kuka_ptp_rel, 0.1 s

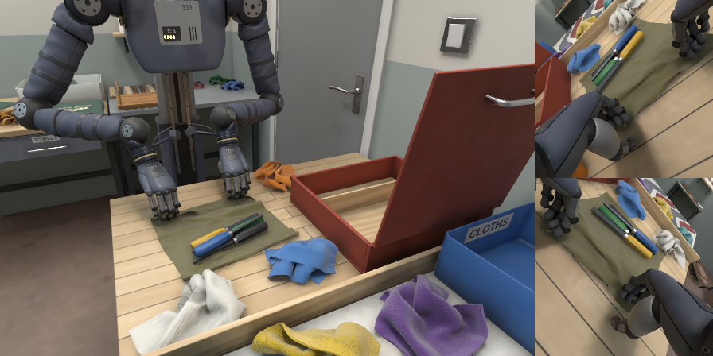R joints 3 38 -48 117 7 -63 40, 374 -132 816, -7 -3 -100, 95 32 -7, 32, tips 15 23 125, 21 70 125, 4 70 125, -13 71 122, -27 73 110. L joints -2 18 -49 114 -14 -78 51, 350 51 817, -8 0 -100, -100 4 8, 30, tips 15 -24 124, 22 -69 125, 4 -69 125, -13 -70 122, -28 -72 110. Torso joints 809. Base. Camera 1165 -195 1304, -81 37 -46, 41 91 1

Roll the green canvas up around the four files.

R: PTP_REL {A1 -0.65, A2 0.31, A3 0.01, A4 0.56, A5 -0.47, A6 0.04, A7 0.30}
R: GRIP(32.1)
L: PTP_REL {A1 -0.59, A2 0.08, A3 -0.27, A4 0.35, A5 -0.59, A6 0.01, A7 0.27}
L: GRIP(29.9)
